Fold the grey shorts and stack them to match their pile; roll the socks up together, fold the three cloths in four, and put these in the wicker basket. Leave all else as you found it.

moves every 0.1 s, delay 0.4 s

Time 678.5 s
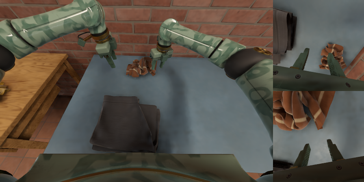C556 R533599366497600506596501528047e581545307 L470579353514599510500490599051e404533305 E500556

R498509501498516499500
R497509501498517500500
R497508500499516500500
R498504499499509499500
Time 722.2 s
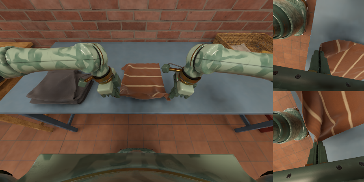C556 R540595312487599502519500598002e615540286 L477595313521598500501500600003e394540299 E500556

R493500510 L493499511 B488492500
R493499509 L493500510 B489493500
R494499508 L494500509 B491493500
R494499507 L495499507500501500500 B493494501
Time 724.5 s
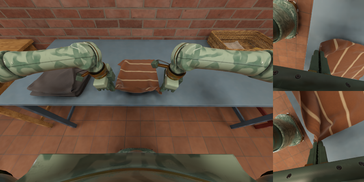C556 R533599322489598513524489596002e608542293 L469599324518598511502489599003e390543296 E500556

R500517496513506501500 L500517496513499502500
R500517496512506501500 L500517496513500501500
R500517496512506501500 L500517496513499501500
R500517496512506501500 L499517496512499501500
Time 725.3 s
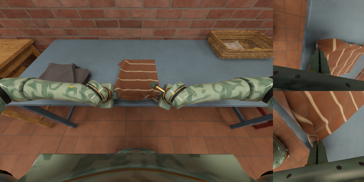C556 R533615320497585552542454578002e606558290 L469615321512586550501450587003e391559293 E500556

hold
hold
hold
hold
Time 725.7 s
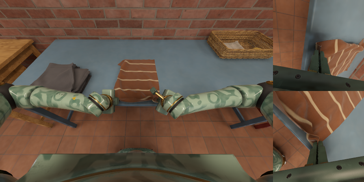C556 R533618319498582557545450574002e606562289 L469618320512582555502444583003e391562292 E500556

R500499493498499500500 L500499494498500500500
R500499487497498499500 L499498487496500500500
R501498485496498499500 L499498484496500500500
R501498485495498499500 L500499486496500500500
R500499491497499499500 L500499491
L500499497
hold
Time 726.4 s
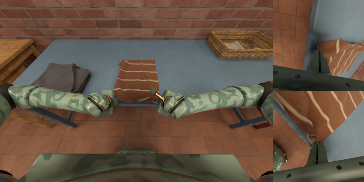C556 R533618316498583555544451576002e606561289 L469618317512584553502447585003e391562291 E500556

hold
hold
hold
R500499500500500500510 L500499500500500500510
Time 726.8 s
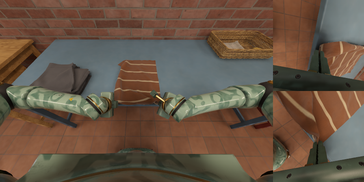C556 R533617312498586551542454579002e606561289 L469617314512586550502450586003e391562291 E500556

R500498500500500500518 L501499500500500500518
L501498500
R500498499500500500510 L500498499500500500510
R500498499 L499498499
R500498500500500500510 L500498500500500500510
R500498500 L500498500
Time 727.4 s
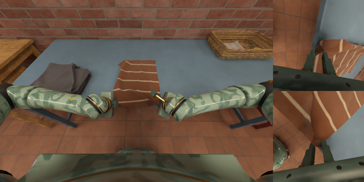C556 R533617313498586551542454579020e606561289 L469617314512586550502450586021e391562292 E500556

L500498500
hold
R500499500
hold
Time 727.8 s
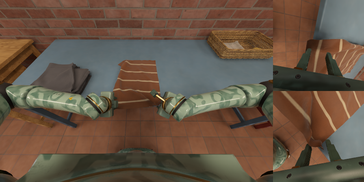C556 R533616312498586551542455579040e606560289 L469617314512586550502450587041e391561292 E500556

hold
hold
hold
hold
R500500499
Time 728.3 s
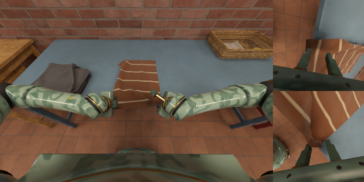C556 R533616312498586551542455579040e606560290 L469616314512586550502450587041e391561292 E500556

hold
R500500499
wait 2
R504495496495499499500 L496495496495500500500
R508491494489499499500 L492491493489500500500
R510488494486498499500 L491488493487500500500
R509486495486497499503 L491486496487500500500
R508484497489495500500 L491484498489501501500
R508483499491492500500 L491483499491502501504
R509482502492490500500 L492482501491503501500
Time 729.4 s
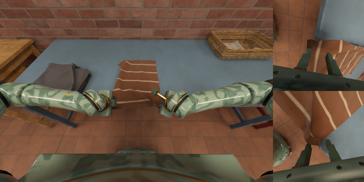C556 R535614311498590544541460582040e608557289 L467614312511590543502457590041e389558291 E500556

R509481505492490500503 L492480504491503501500
R508479507492490500500 L492479507491503500500
R508477508493490500500 L492477509491502500503
R508475510493490501500 L492475511491503501500
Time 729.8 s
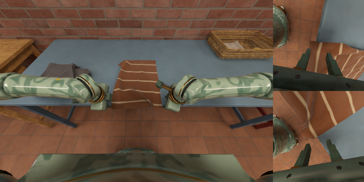C556 R538608310495596528534475591043e613549287 L463608311511596527504472596045e385550291 E500556

R508476511493490501500 L493476511492503501500
R505485508496494500500 L496485507
R502495502498498500503 L498494502
R500499499500500500500 L499499499500500500500
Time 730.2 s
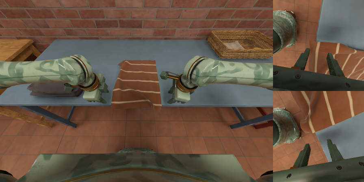C556 R543597313491599514518488598046e617541284 L460597315511599512508487599048e383540290 E500556

L500500499
hold
hold
hold
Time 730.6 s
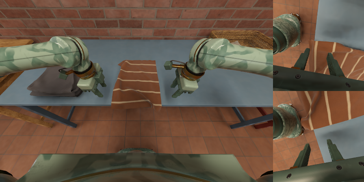C556 R544592316489599508510493599046e617539284 L458592317511599506510493599048e383538291 E500556

hold
B502500500
B506500500
B510500500
B513500500
B517500500
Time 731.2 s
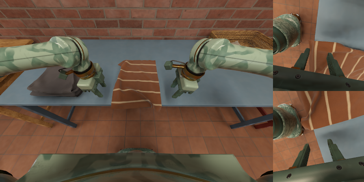C556 R544592316489599508510493599049e617539284 L458592317511599506510493599048e383538291 E500556

B520500500
B522500500
B524500500
B525500500
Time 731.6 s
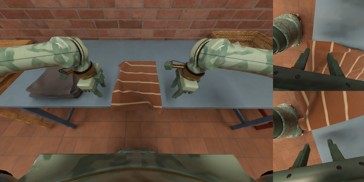C556 R544592315489599508510493599049e617539284 L458592317511599506510493599048e383538291 E500556

B525500500
B524500500
B523500500
B521500500
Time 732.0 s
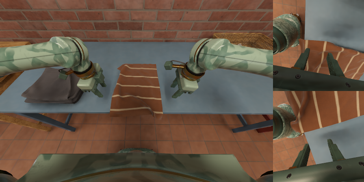C556 R544592316489599508510493599049e617539284 L458592317511599506510493599048e383538291 E500556

B518500500
B515500500
B512500500
B509500500
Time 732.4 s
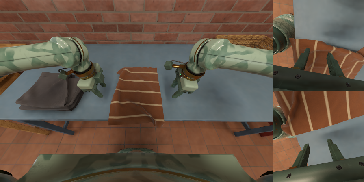C556 R544592315489599508510493599049e617539284 L458592317511599506510493599048e383538291 E500556

hold
B502500500
hold
B502500500
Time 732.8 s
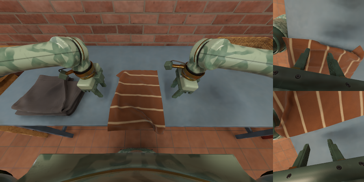C556 R544592315489599508510493599049e617539284 L458592317511599506510493599048e383538291 E500556

B503500500
B504500500
B505500500
B506500500
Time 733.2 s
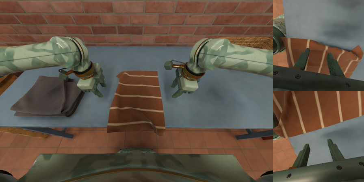C556 R544592316489599508510493599049e617539284 L458592317511599506510493599048e383538291 E500556

B507500500
B508500500
B509500500
B509500500
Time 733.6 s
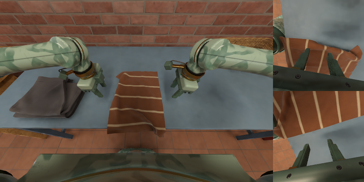C556 R544592316489599508510493599049e617539284 L458592317511599506510493599048e383538291 E500556

B509500500
B510500500
B510500500
B510500500
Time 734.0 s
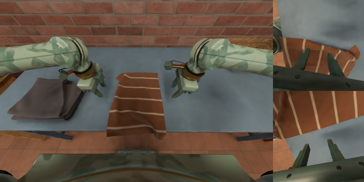C556 R544592316489599508510493599049e617539284 L458592317511599506510493599048e383538291 E500556

B511500500
B511500500
B511500500
B510500500
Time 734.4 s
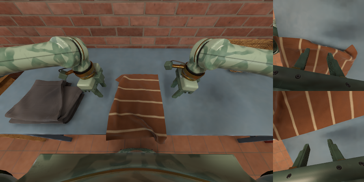C556 R544592315489599508510493599049e617539284 L458592317511599506510493599048e383538291 E500556

B510500500
B510500500
B510500500
B509500500
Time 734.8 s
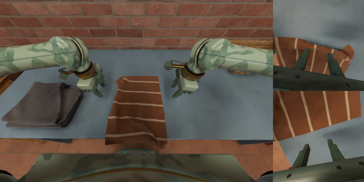C556 R544592315489599508510493599049e617539284 L458592317511599506510493599048e383538291 E500556

B508500500
B507500500
B507500500
B506500500
